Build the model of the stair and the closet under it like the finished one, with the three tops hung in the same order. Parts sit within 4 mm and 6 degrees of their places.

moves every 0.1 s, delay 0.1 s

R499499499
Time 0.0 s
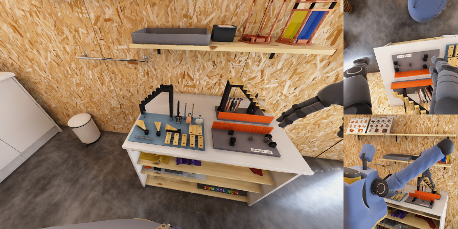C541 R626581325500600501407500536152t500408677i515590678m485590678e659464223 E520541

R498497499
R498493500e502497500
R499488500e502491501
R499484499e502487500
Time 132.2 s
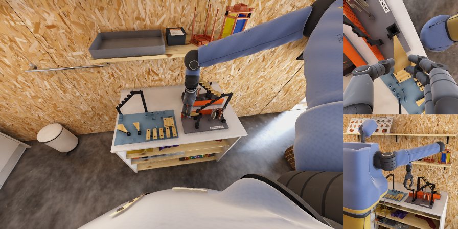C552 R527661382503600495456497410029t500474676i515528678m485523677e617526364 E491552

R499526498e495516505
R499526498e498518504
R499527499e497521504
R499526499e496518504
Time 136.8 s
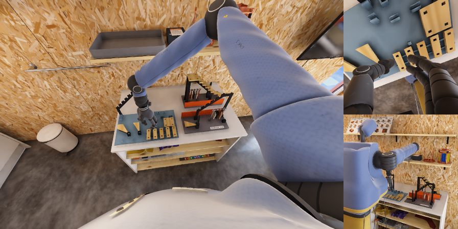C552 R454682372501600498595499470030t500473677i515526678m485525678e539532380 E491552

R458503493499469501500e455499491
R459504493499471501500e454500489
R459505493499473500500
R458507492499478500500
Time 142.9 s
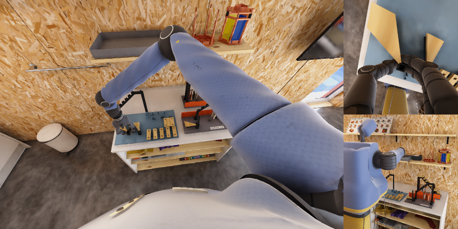C552 R416697365503600501590497543006t500484676i515506676m485519678e501547372 E491552

R499494499
hold
hold
hold
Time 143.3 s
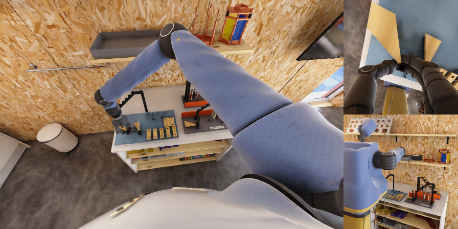C552 R415695365503600501590497543006t500484676i515506676m485519678e501546372 E491552

R506491500
R514482501
R528477502
R540476504
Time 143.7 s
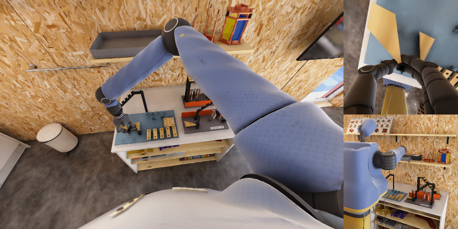C552 R420690366503600501590497543006t500484676i515506676m485519678e505543373 E491552

R547476505
R548478506e543477509
R549480505
R549480505
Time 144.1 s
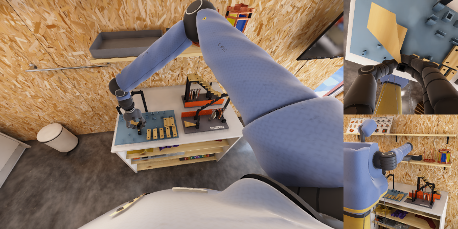C552 R440680368502600501590497543006t500484676i515506676m485519678e522532378 E491552

R548481505
R549483505500500499500
R549483505
R549483505e547482498
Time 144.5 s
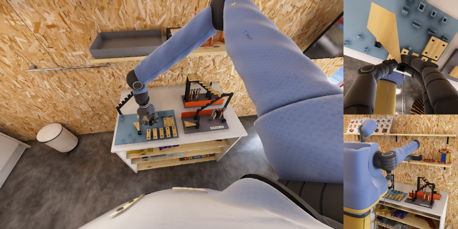C552 R462672370502600502590497543006t500484676i515506676m485519678e544524379 E491552

R549483505i500490495m500478491e548482496
R550483505e549484494
R550484505e549485492
R550485504500499499500e550487490
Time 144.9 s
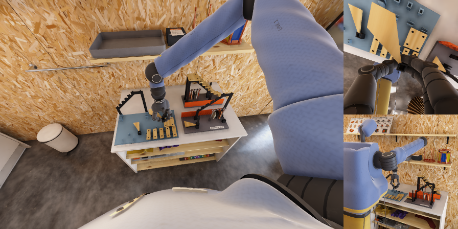C552 R485665373502600502590497543006t500484676i515506676m485519678e566515377 E491552

R549485505e550488488
R550486505e551490486
R549486505e551489483
R550487505e551491481
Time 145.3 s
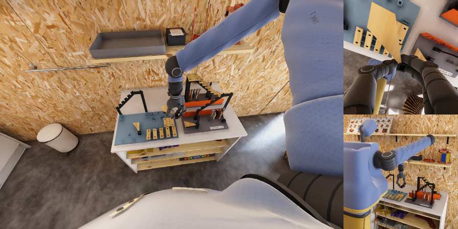C552 R507659375503600502590497544006t500484676i515506676m485519678e588509372 E491552

R550488505e551492479
R549489505e549495478
R547492505e546498478
R544494504
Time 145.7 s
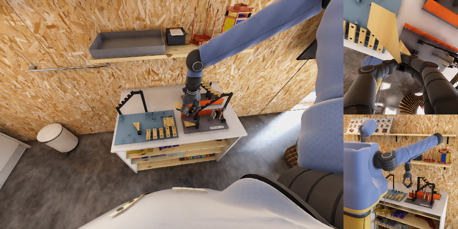C552 R530655378502600502590497544006t500484676i515506676m485519678e611505362 E491552

R533499502e538511483
R522502502e531522489
R512504501e523522494
R504504500e513516498
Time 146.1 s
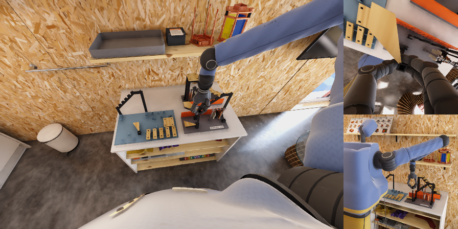C552 R543655379503600502590497543006t500484676i515506676m485519678e627510354 E491552

R500502499501500500500
hold
hold
hold
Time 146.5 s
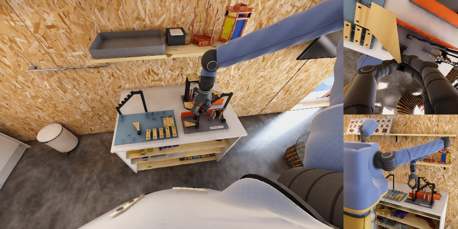C552 R544656379502600502590497543006t500484676i515506676m485519678e630514353 E491552

hold
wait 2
R498498499i500491496m500477490
hold
hold
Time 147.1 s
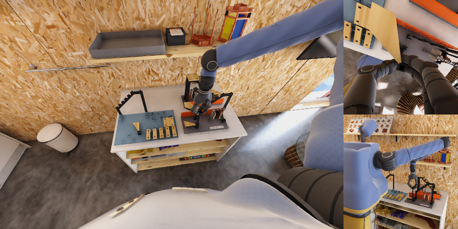C552 R544656379503600502590497543006t500484676i515506676m485519678e630514353 E491552

hold
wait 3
R498505498499500497500e496513507
R497512498498499495500e488524514
R496514499499499495500e485519514
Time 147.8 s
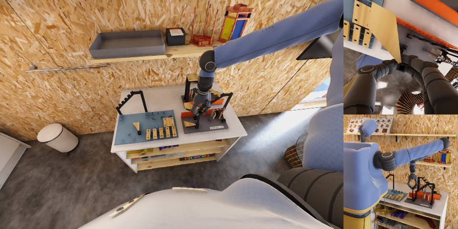C552 R544658379505600501590495544006t500484676i515506676m485519678e629516355 E491552

R497513499500499496500
R499512497500500497500
R499512496501500497500
R500516497e499522505
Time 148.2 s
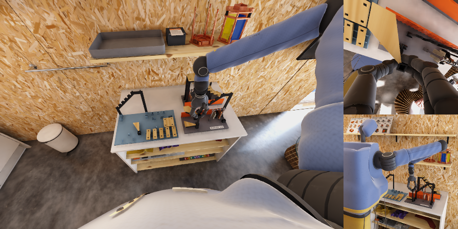C552 R543665378511599500589490544006t500484676i515506676m485519678e623521360 E491552

R500522499e506533503
R501525499e503530503
R501524499500500500500
R500524499500500499500
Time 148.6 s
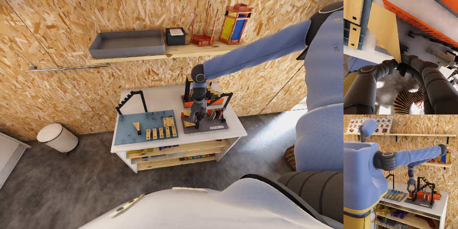C552 R544675378513599500589489545006t500484676i515506676m485519678e622531362 E491552

R500523499500500499500
R500520499
R500516500500500500500
R500510499
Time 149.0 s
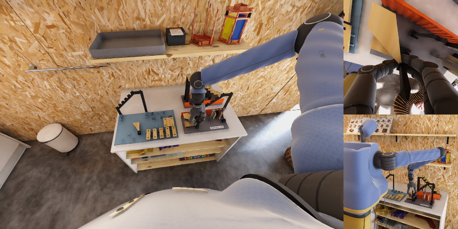C552 R545685379514599500589488545006t500484676i515506676m485519678e620539364 E491552

R499505499500500499500
hold
hold
R499499498
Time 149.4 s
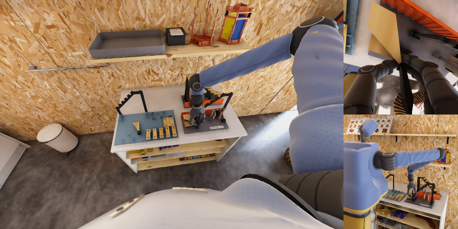C552 R545688379515599499589487545006t500484676i515506676m485519678e619541366 E491552

hold
Rt500514494i500494498m500482493
Rt500505498i500498499m500494498
Rt500499500i500501500m500501500
Rt500498500i500502500m500502500
Rt500497500i500503500m500502500
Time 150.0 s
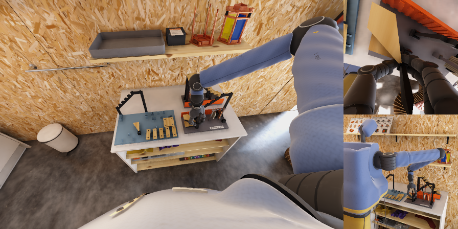C552 R545688379515599499589487545008t500483676i515507677m485521678e619541366 E491552

Rt500496500i500504500m500503500
Rt500490500i500517500m500507499
Rt500489501i500520501
Rt500490501i500513501m500502500
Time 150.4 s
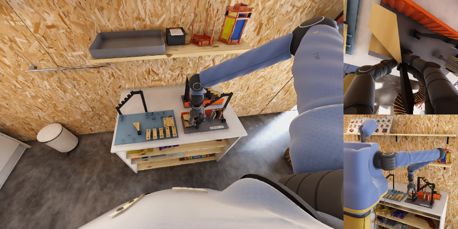C552 R545688379515599499589487545018t500478676i515513677m485525678e619541366 E491552

Rt500498501m500498501
Rt500502500m500497500
Ri500499500m500498500
hold
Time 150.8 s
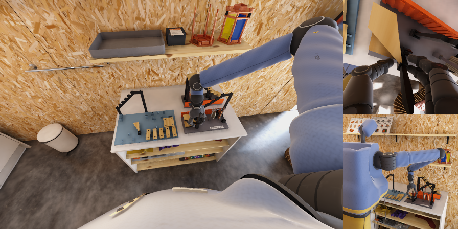C552 R545688379515599499589487545033t500471677i515526678m485526678e619541366 E491552

hold
R499488499
R498478499
R497472499
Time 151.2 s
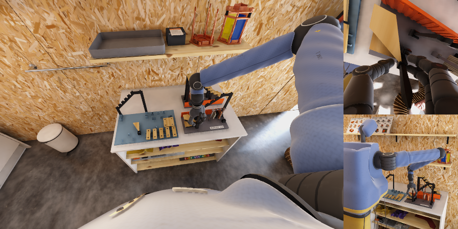C552 R545685378515599499589487545030t500473676i515525678m485526678e619540365 E491552

R498470499e503481496
R498470499499500500500
R497470499
R498470498
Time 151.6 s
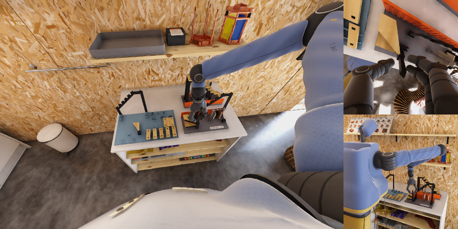C552 R544672379514599499589488545030t500473676i515525678m485526678e621532363 E491552

R498471498
R496471499
R494472500500501499500e497483498
R485474503500503499500
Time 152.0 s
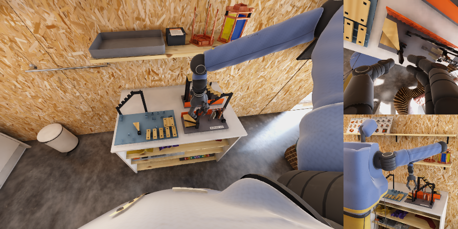C552 R543660378514599499589488544030t500473676i515525678m485526678e623525361 E491552

R475476507500506500500
R463478511500513501500
R455480513500520502500e468492513
R451481514500525502500e463481512
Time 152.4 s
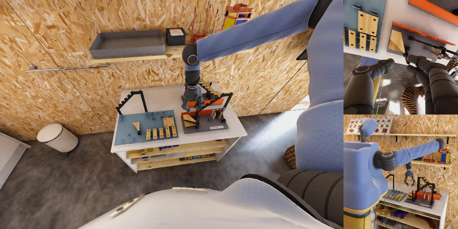C552 R530650383513599497595489530030t500473676i515525678m485526678e615518364 E491552

R451482514501527503500e465483510
R451483514502529503500e470496510
R452485514502529503500e474504510
R451485515502529503500
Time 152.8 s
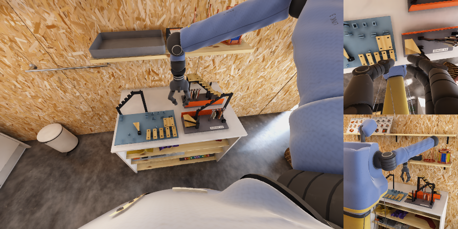C552 R508642389507600494599492488030t500473676i515525678m485526678e599512369 E491552

R450485514502529503500
R450487514502529502500
R450488514503529502500e466504509
R449488514503529502500e461489505
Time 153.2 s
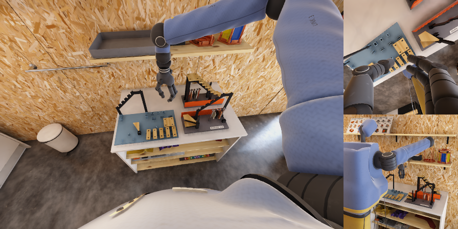C552 R486637397501600494584496446030t500473676i515525678m485526678e585514374 E491552

R449487514503529502500e459490504
R449488514504530501500e460501505
R450491513504530501500e459509506
R449491514503528501500e456506504
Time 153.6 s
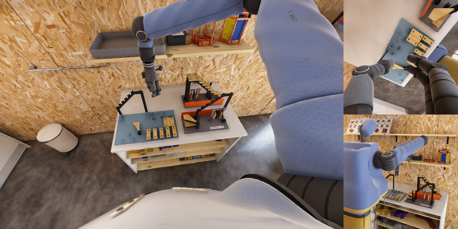C552 R464632404498600499551500414030t500473676i515525678m485526678e567511376 E491552

R449492515503526500500e448494499
R450494514503521500500e446495497
R454497512503515500500e453505498
R465502509502509500500e464510499
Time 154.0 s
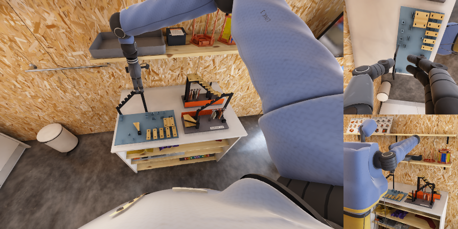C552 R442629411498600503517503401030t500473676i515525678m485526678e545510376 E491552

R477505506e475509499
R488506503501501501500
R494505500
hold
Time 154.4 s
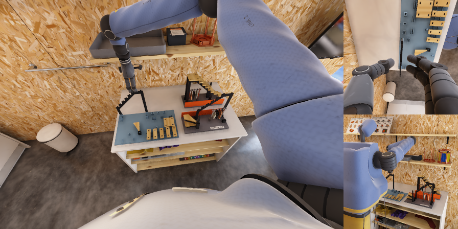C552 R434632414498600504511504401030t500473676i515525678m485526678e533513376 E491552

hold
hold
Rt500504500i500497500m500496500
Rt500505500i500496500m500495500
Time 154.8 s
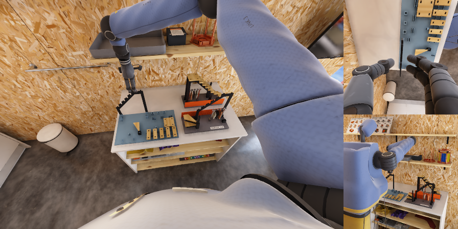C552 R433632414498600504511504401030t500473676i515525678m485525678e533514376 E491552

Rm500495500
Rt500504500i500496500m500496500
Rt500502499i500499500m500498499
Rt500508497i500494498m500493498
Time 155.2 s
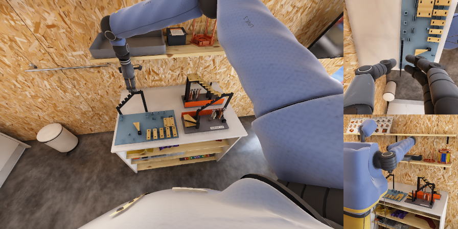C552 R433632414498600504511504401019t500478676i515521678m485520678e533514376 E491552

Rt500501500i500499500m500499500
Rt500506499i500495499m500495499
Rt500498502i500501501m500502501
Rt500502500i500499500m500498500
Rt500497501i500502501m500503501
Ri500501501
hold
R499501499
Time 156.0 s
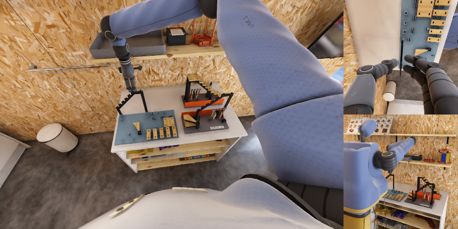C552 R433632414498600504511504401014t500481676i515518678m485518678e533514376 E491552

R499509499
R500516499
R500518499501499500500
R500515498
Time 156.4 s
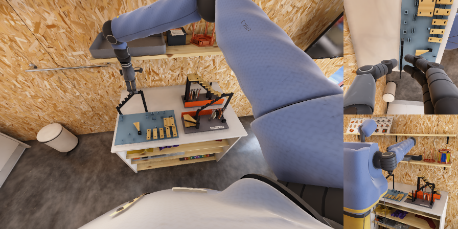C552 R433637414498600504511504401015t500481676i515519678m485518678e533517377 E491552

R499510498
R499505498
hold
hold
